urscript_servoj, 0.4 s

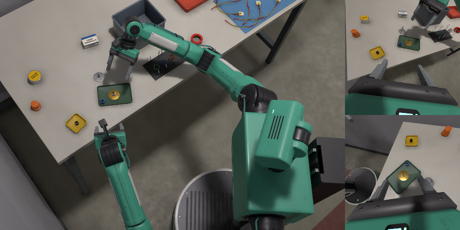R joints 29 48 2 90 84 -100 124, 601 -455 128, 26 58 -77, 92 -40 1, 80. L joints 57 3 -51 90 -119 73 -12, 607 -182 170, 16 -72 -67, -98 -22 0, 80. Torso joints 634. Camera 450 397 1596, -5 -42 -91, -100 -4 8
servoj([0.4998, 0.8418, 0.0332, 1.5623, 1.4674, -1.7392, 2.1647]) # right
rq_move(70) # right
servoj([0.9964, 0.0570, -0.8929, 1.5727, -2.0731, 1.2776, -0.2150]) # left
rq_move(69) # left
set_torso([0.634])

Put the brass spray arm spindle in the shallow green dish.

servoj([0.5179, 0.8946, 0.0093, 1.5576, 1.5260, -1.7312, 2.1750]) # right
